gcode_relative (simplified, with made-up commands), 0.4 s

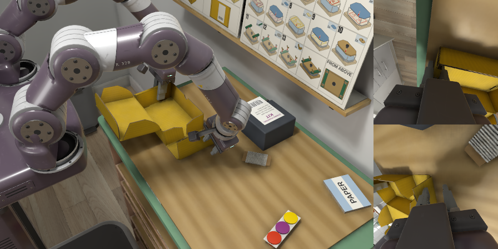R 468 -217 45, 2 49 -87, 1 -87 -49, 35. L 459 96 39, -20 7 -98, 0 -100 -8, 15. Base. Camera 43 -857 814, 35 66 -67, 85 -52 -6

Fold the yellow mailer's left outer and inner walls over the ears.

T1 G91 G1 X-0.5 Y29.4 Z6.0 A12.7 B-3.8 C-1.5 S49.1
T2 G91 G1 X0.0 Y0.0 Z0.0 A0.0 B0.0 C0.0 S5.4
